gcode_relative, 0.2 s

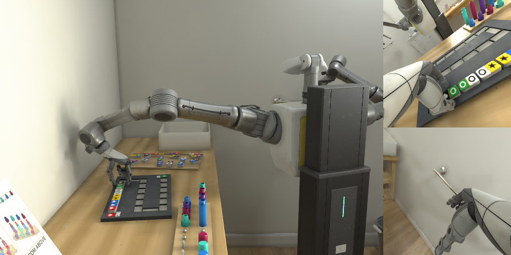R 547 -422 1061, 0 0 -100, 100 0 0, 104, tips 9 -10 133, 25 112 135, 7 113 135, -11 113 131. L 227 766 829, 0 0 -100, 21 98 0, 21, tips 14 -25 134, 16 -78 135, 7 -46 76, -11 -44 68. Base. Camera -1227 911 1349, 93 -29 -20, -30 -95 -2

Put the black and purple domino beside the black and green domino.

T2 G91 G1 X-0.1 Y-0.5 Z0.9 A0.0 B0.0 C0.0 S19.3
T2 M100 (index) 0.3 2.3 0.0
T2 M100 (middle) -0.5 -0.4 1.4
T2 M100 (ring) 0.0 -0.1 0.9
